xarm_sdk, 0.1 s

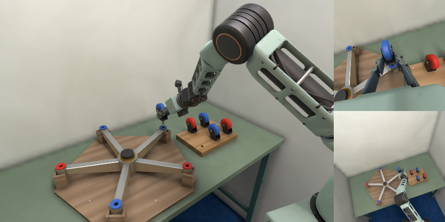R 713 204 169, 72 21 -66, 28 -96 0, 33. Base. Camera -143 488 647, 84 -29 -46, -32 -95 1
arm.set_servo_cartesian([713.2, 203.8, 169.3, 179.6, -48.9, 16.7])
arm.set_gripper_position(204)
base.move(0.0, 0.0, 0.0)

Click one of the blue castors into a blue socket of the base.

arm.set_servo_cartesian([710.1, 203.4, 156.2, 179.4, -48.9, 16.8])
arm.set_gripper_position(0)
